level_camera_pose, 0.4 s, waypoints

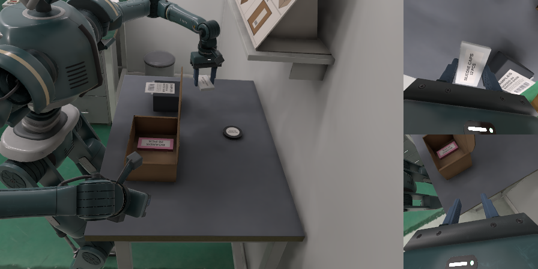R -103 614 513, 19 74 65, 96 0 -29, 46. L 63 668 1155, 0 100 0, -95 0 -30, 55. Base. Camera 1605, 5 63 78, 100 -8 0
R474653378519574565596500471046 L516667539500600500405500470055 B500500500

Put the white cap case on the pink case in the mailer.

L496665533499600500411499545054
